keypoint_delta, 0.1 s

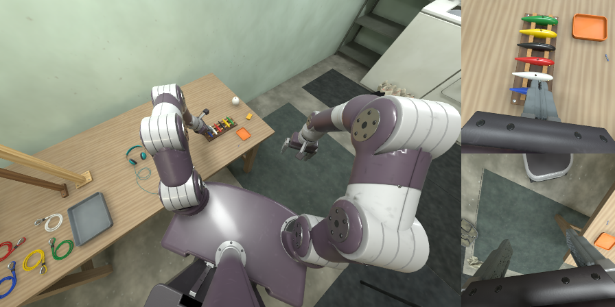R 287 617 317, 0 100 0, -94 0 34, 94. L -131 784 574, 40 84 36, 56 9 -82, 3. Camera 860, 0 89 46, 100 0 0

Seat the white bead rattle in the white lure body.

R499500501501500501501501501 L482522504530480504523484511
